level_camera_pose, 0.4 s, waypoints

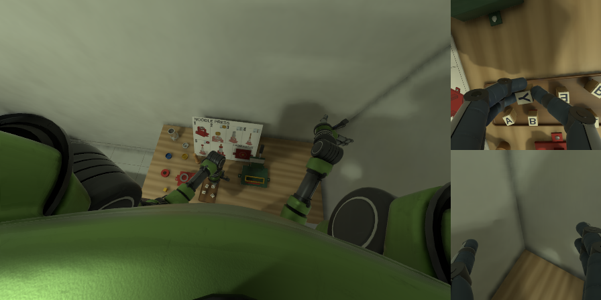R 502 621 352, 79 47 39, 45 0 -89, 126, tips 0 -75 146, 12 74 147, -12 74 147. L -35 969 205, 18 98 10, -41 17 -90, 10, tips 0 15 145, 12 -7 144, -12 -17 147. Base. Head 9 68. Camera 1809, 0 93 37, 100 0 0
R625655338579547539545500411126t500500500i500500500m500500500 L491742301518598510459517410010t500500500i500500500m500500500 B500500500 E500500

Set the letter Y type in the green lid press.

L499741301520598499416517448000t500492497m500512496
